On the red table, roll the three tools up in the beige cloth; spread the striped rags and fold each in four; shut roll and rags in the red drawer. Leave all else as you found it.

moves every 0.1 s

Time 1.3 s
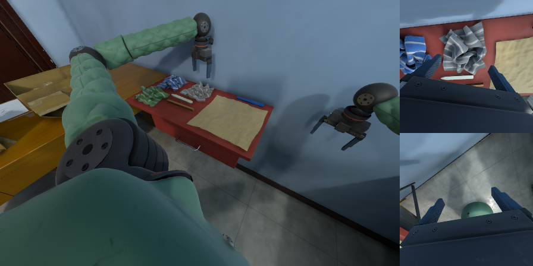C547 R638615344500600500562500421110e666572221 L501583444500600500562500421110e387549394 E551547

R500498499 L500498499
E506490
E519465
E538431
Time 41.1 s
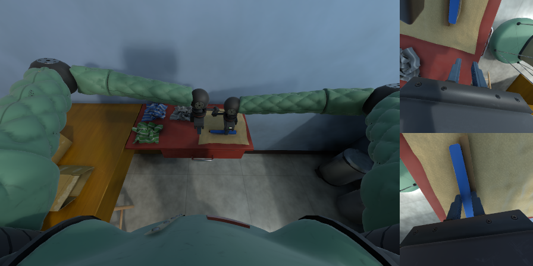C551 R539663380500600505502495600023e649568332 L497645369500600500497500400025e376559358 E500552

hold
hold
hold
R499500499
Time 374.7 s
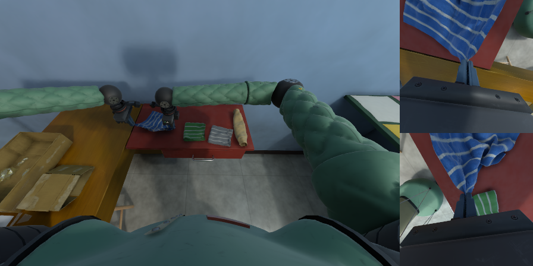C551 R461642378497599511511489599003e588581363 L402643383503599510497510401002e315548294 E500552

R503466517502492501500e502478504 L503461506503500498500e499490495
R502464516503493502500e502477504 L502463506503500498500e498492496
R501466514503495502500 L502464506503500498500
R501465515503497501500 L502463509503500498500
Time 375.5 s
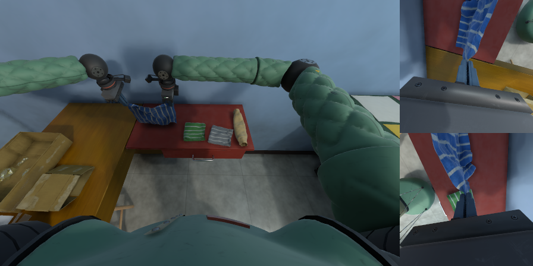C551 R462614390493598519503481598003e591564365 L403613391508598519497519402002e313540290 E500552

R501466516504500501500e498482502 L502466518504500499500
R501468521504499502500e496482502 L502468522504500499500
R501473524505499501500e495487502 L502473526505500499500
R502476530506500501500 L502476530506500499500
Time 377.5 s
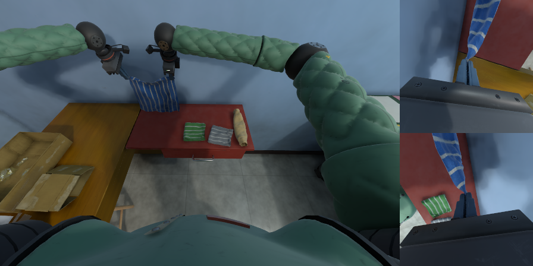C551 R462595418490593534503466594003e590552366 L404594420511594534498534406002e320534301 E500552

hold
R502498499 L500498499
R503498499 L499498499
R505498499e500499500 L497498499
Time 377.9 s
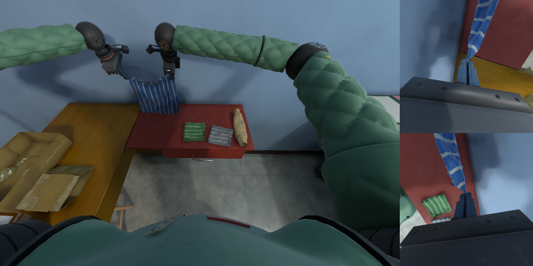C551 R463595418490593534503466594003e590552366 L403594420511594534498534406002e320534301 E500552

R506497499 L496498499
R506496499 L495498499
R506497499500499500500 L495498498
R505498499 L496498499
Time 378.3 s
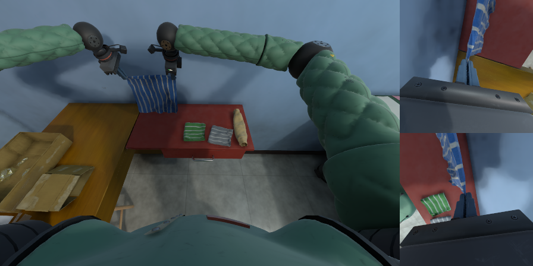C551 R465595418490593534502466594003e592550365 L401595420511594534498534406002e319534300 E500552

R500499499500500500500 L502498499
hold
hold
R502498499
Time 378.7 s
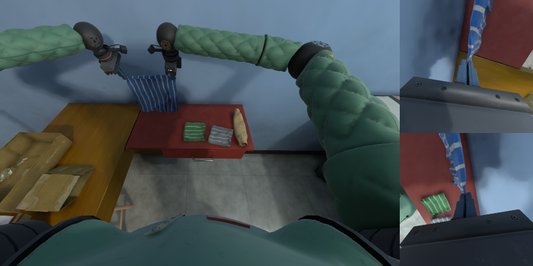C552 R464595418490594534502466594003e592551365 L402595420511594534498534406002e319534300 E500552

hold
hold
hold
hold
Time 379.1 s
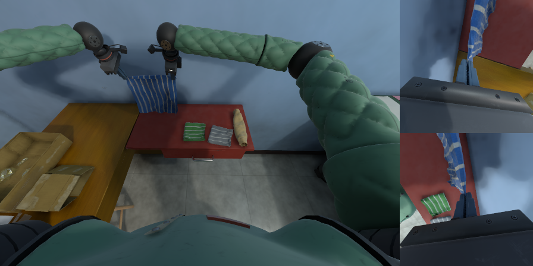C551 R464595418490594534502466594003e592551365 L402595420511594534498534406002e319534300 E500552

hold
hold
hold
hold
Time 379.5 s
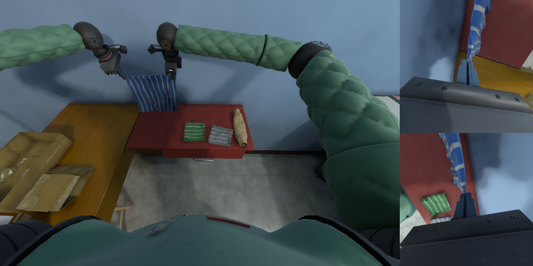C551 R464595418490594534502466594003e592551365 L402595420511594534498534406002e319534300 E500552

hold
hold
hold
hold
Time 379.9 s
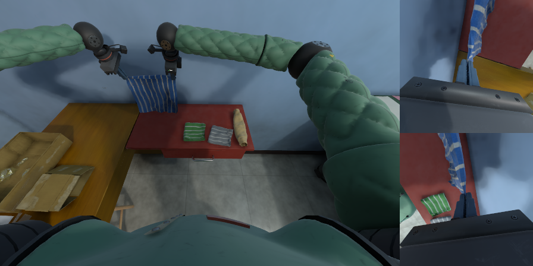C551 R464595418490594534502466594003e592551365 L402595420511594534498534406002e319534300 E500552

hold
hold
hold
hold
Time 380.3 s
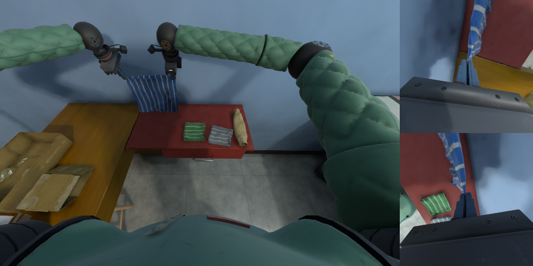C551 R464595418490594534502466594003e592551365 L402595420511594534498534406002e319534300 E500552

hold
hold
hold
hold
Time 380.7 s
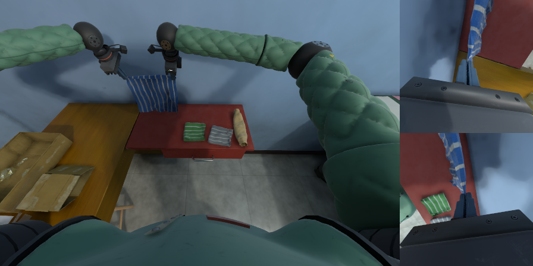C551 R464595418490594534502466594003e592551365 L402595420511594534498534406002e319534300 E500552

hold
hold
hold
L501498499500501499500
R501498499 L501498499500501497500
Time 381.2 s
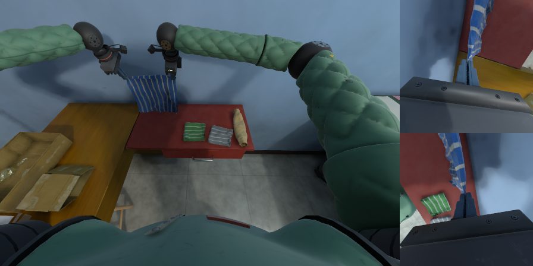C551 R464595418490594534502466594003e592551365 L402595420512594533498534406002e319535300 E500552

R501498499501500501500 L501498499501502496500
L501498499501502495500
R501498499500499501500 L501498499500502494500
R500498499500499501500 L501498499500502494500
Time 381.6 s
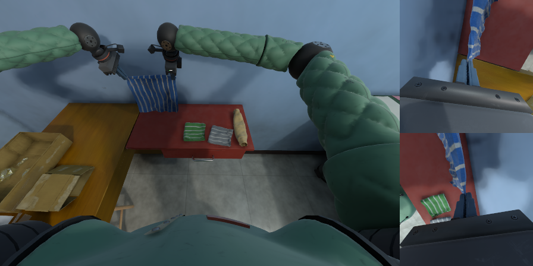C551 R464595418489593534502466594003e593551365 L402595420519592533498534406002e318536298 E500552

L501498499500502494500
R501498498501500501500 L501498499500502495500
L501498499501502495500
R501498499500500501500
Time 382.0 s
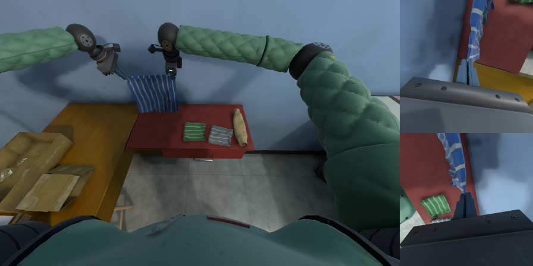C551 R464595418488593535502465594003e593551365 L402595420528591532498534406002e317538296 E500552

hold
hold
hold
hold
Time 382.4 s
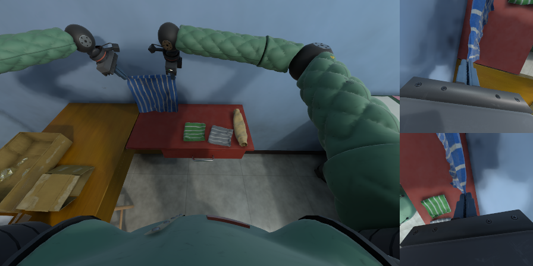C551 R464595418487593534503466594003e593552365 L402595420529590533498535406002e316538296 E500552

hold
hold
hold
hold
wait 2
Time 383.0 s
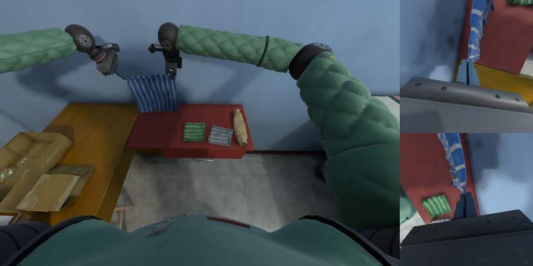C551 R464595418487593534503466594003e593552365 L402595420528590533498535406002e316538296 E500552

hold
R502498500498500500500 L501498500497500501500
R502499501494500500500 L501498501493500501500
R501499503490500500500 L502499503490500501500
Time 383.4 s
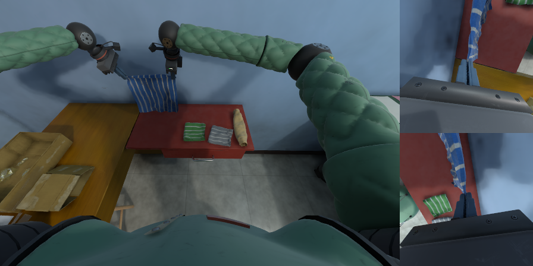C551 R464595419487595529503471596003e593552365 L402595421528592527497528404002e317538298 E500552

R501499504487499500500 L501499505487500501500
R502499505486500501500 L501499505486500502500e519493532
R502499505486500501500 L501498505486500502500e520492532
R502498504486500500500 L501497504486500501500
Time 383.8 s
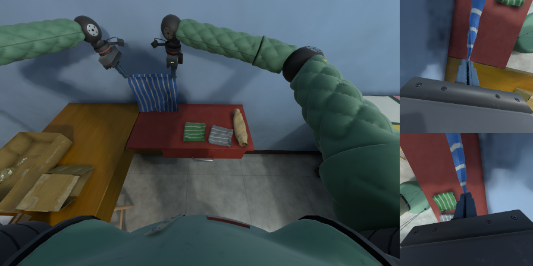C552 R464595421486599509502491600003e589554366 L402595423526596508497509400002e323535307 E500552

R501496504486500500500 L500497504485500501500
R501498504486500500500 L500498504485500502500
R502498505486500500500 L501497504486500502500
R502498503488500500500 L501498503489500501500
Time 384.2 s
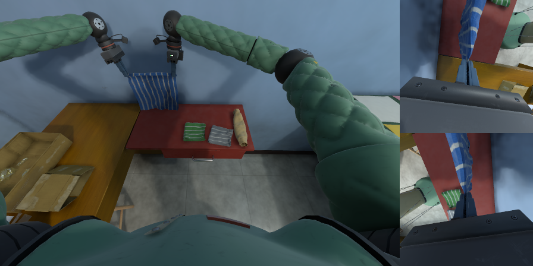C552 R464595424486598489502511599003e583556367 L402595425524596488497488401002e330533317 E500552

R501498502491500500500 L501497502491500501500
R501498500
R501497498499500500500
hold
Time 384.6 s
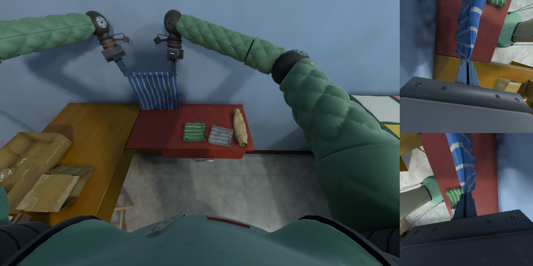C552 R464594424485598484502517599003e581557367 L402595425524596482497483402002e333533320 E500552

hold
hold
hold
hold
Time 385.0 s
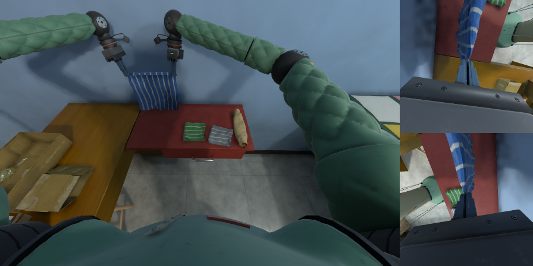C552 R464594424486598484502517599003e580557367 L402595425524596483497483402002e333533320 E500552

hold
hold
hold
hold
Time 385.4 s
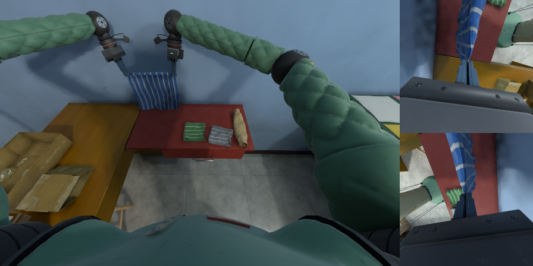C552 R464594424486598484502517599003e581557367 L402595425524596483497483402002e333533320 E500552

hold
hold
hold
hold
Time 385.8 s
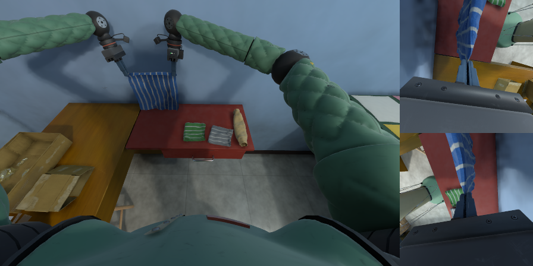C552 R464594424486598484502517599003e580557367 L402595425524596483497483402002e333533320 E500552

hold
hold
R503499502503500500500e494499501 L503499502503500501500
R505500506507500500500e499498500 L505499506507500501500
R507500511512500500500e502497500 L507500511512500502500
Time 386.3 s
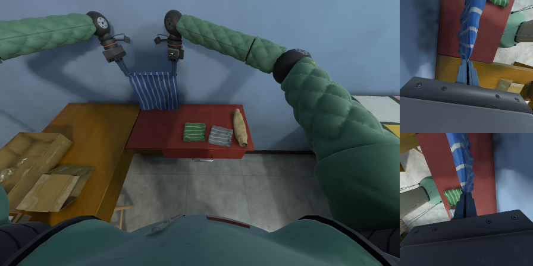C552 R465595425486598488502512599003e582556367 L403595427523596487497487401002e333533320 E500552

R508502514516500500500e505498499 L508502514516500502500e501502501
R509503517518500500500e507498499 L508504516518500502500e501503502
R508504517518500500500 L508504517519500502500e500504501
R508505518518500500500 L509505518518500502500
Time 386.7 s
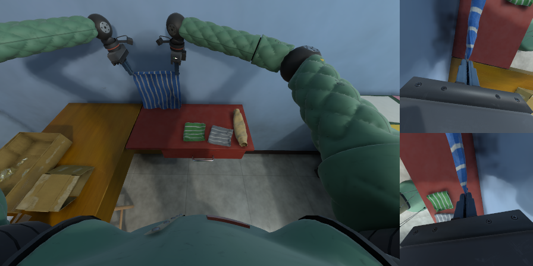C552 R468597432486598512502489599003e587554366 L406597434520597510497511401002e331533318 E500552

R509505519518500500500 L509505520518500501500
R509508521518500500500 L509507522518500501500
R509510522518500500500 L509509521518500500500
R507513517517500500500 L507513516517499500500
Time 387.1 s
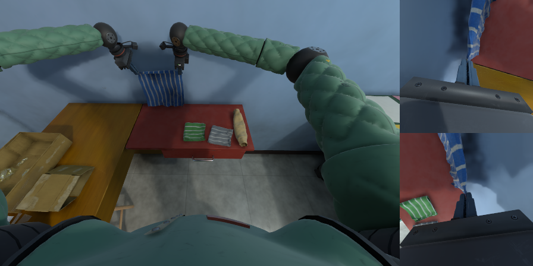C552 R471600441487592536502464593003e592555365 L409601443520592534497535406002e330536317 E500552

R505516509515500500500 L504516510515500500500e498512499
R501520500511500500500 L501520500511500500500e498512499
R500523494507500500500 L499522493508500499500e498513499
R498523490505500500500 L498523489505500499500
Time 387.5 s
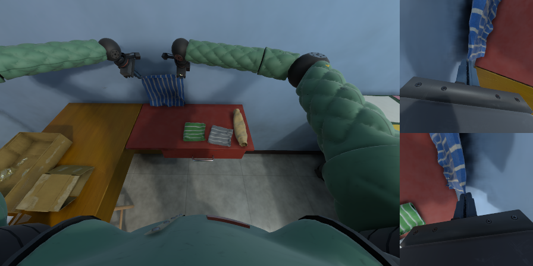C552 R472609443487585550502449586003e595559364 L410609444520585549497550413002e327539314 E500552

R498524488504500500500e496513500 L497523488504500500500
R495522486504500500500e495512500 L496522486504500500500
R494521484503500500500e493517500 L494521484504500500500
R493520482503500500500e492519500 L492520482503500500500
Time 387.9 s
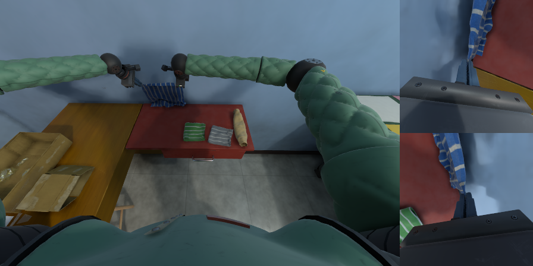C552 R470619438487583555502445583003e595564363 L407619439521582553498555416002e323544309 E500552

R494519483503500500500e493516500 L493519482503500500500
R494519482503500500500 L494519482503500500500
R495520482503500500500 L495519482504500500500
R496519482504500500500 L497519482504500500500
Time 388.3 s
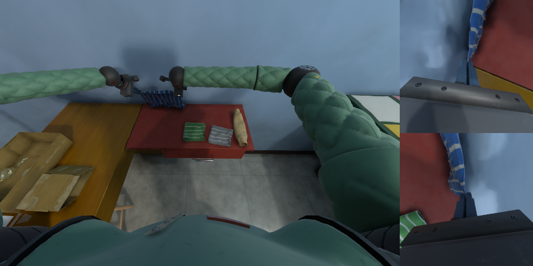C551 R467628431487580558502441581003e595569363 L404628432521580557498559419002e320548303 E500552

R497518482504500500500 L497518482504500500500
R498519481504500500500 L498519481504500500500
R498519480505500500500 L498518480504500500500
R498518480505500500500e494513499 L499518479504500500500
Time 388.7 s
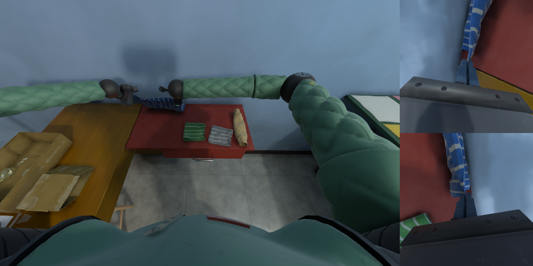C551 R465636424487576563502436577003e595575362 L403636425521576561498563422002e316553297 E500552

R498518479504500500500e493513499 L498517479505500500500
R499515479504500500500 L499516479505500500500
R499515478504500500500 L500515478504500500500
R500515478505500500500 L501514478504500500500
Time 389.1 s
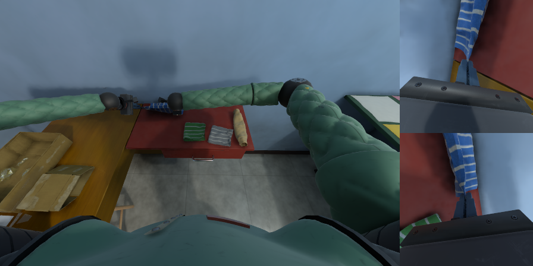C551 R464643415487573568502432573003e594580361 L402644417521572566498568427002e314558291 E500552

R500515477505500500500 L501514477505500500500
R500513476505500500500 L501513476505500500500
R499512475504500500500 L501512475505500500500
R500511475504501500500e494512498 L502510475504500500500e497507490
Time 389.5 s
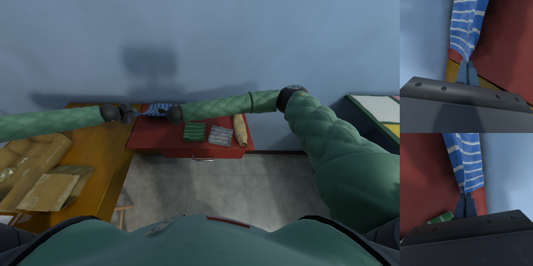C551 R464650406488568572502427569003e594587360 L402650407521568571498572431002e311562284 E500552

R500509475504500500500 L502509474504500500500e497507489
R500507474504500500500 L501506474504500500500e496505487
R500506472504500500500 L501506472504500500500
R500503472504500500500 L501503472504500500500
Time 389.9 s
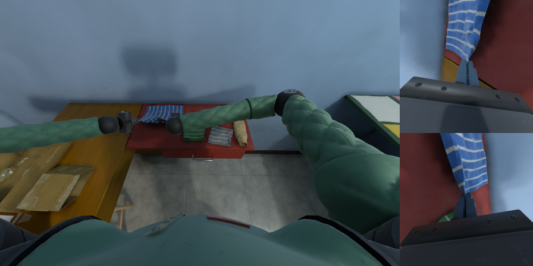C551 R463654396488564576502424564003e593591359 L402653397521564574498576435002e308564276 E500552

R500502473503500500500 L501502473504500500500
R500501477503500500500 L501500477
R500500483e494504500 L501500483502500500500
R501499491 L501499491
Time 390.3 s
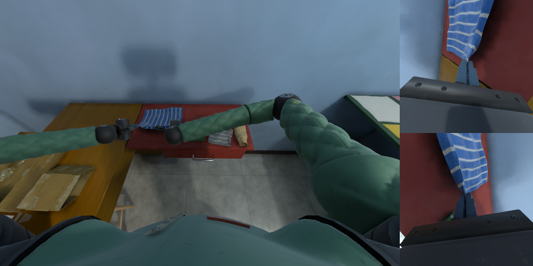C551 R463655387488561578502421561003e592595359 L402655388521561577498579438002e307565270 E500552

hold
hold
hold
hold
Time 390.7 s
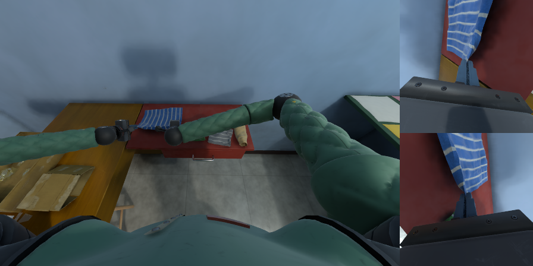C551 R463655386488561578502421562003e591594359 L402655387521560577498579438002e307565269 E500552

R501499495 L501499494
R501500490500500500500 L500499489499500500500
R501501483499500500500 L500500483498500500500
R501501479498500500500 L500501479498500500500
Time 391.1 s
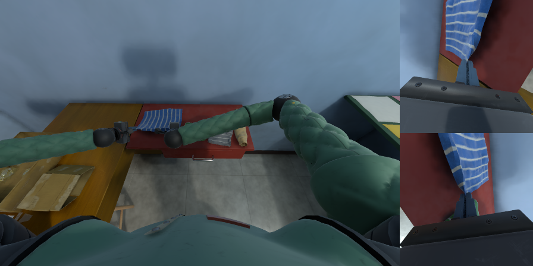C551 R463655381488562578501422562003e591596358 L402655382521562576498578437002e306564267 E500552

R502502477497500500500e496506499 L499502477497500500500
R501503476497500500500e496506499 L499503477497500500500
R501503477496500500500e496507498 L500503477496500500500
R501503478495500500500e497508497 L500503478496500500500
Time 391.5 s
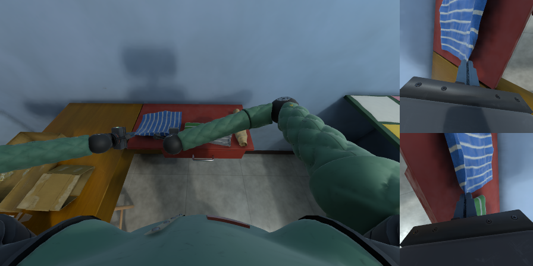C551 R463657372488566574501425567003e591598358 L401657373521566573499574433002e305562262 E500552

R501503482496500500500e498507498 L501502482496501500500
R501502486497500500500e497505499 L501501486
L500500493499500501500
R501499497
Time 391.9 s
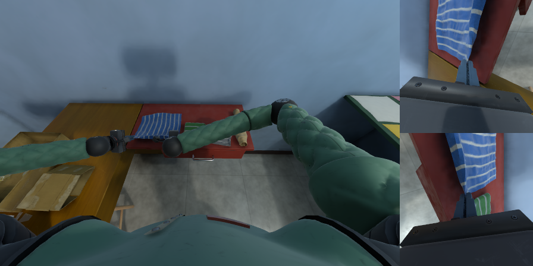C551 R463658368488569572501428569003e590600357 L401658369521568570498572431002e304561259 E500552

hold
hold
hold
R501492503498500500500 L501491503498500500500
R501484508496500500500 L502484507496500500500
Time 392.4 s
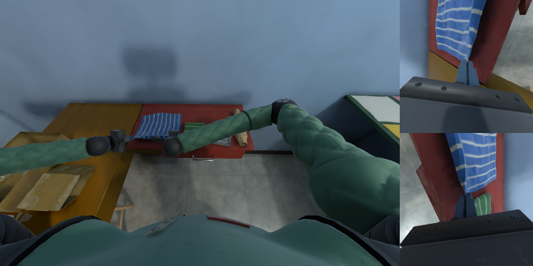C551 R463657368488569571501429570003e591600357 L401657369521569570498571430002e304561259 E500552

R500475514493500500500 L502475514493500500500
R500470517492500501500 L502470518491500500500
R500467520491500501500e505478506 L502467520490500500500
R500467520490500500500e503477507 L503467521490500500500
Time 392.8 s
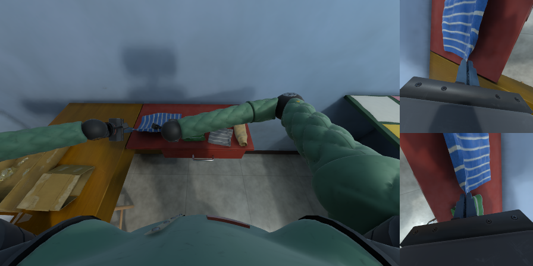C551 R463646375487577563502437577003e594592359 L401646376521577561498563422002e304559262 E500552

R499466521490500500500e501477507 L504467522490500501500
R499467522490500500500 L504467521490500501500e506491529
R498467523490500500500 L504467522490500500500e507490530
R498468523490500501500 L505467523490500500500
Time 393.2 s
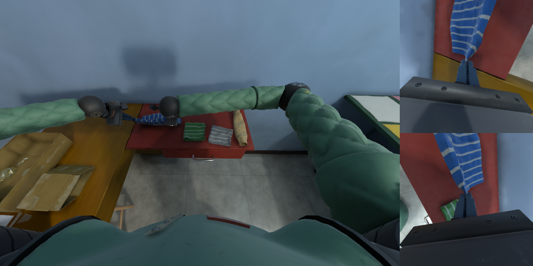C551 R462633384488585551502449586003e595582361 L403633386520585549497551414002e306555271 E500552

R498469522490500501500 L505469522490500500500
R498469523490500500500 L505469523490500500500
R497469523490500500500 L505470523490500500500
R497469525490500500500 L505469525490500500500
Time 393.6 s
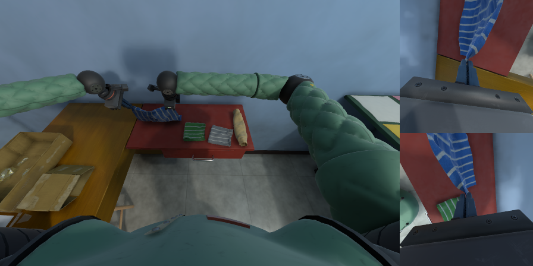C551 R461621394487592538502462593003e594576363 L404621396520591536497538407002e310552282 E500552

R498471525490500500500 L506470525490500501500
R498472525490500500500 L506471525490500501500
R498472525489500501500e490496503 L505472525489500501500e519488541
R498472526488500501500e481487506 L504473526488499500500
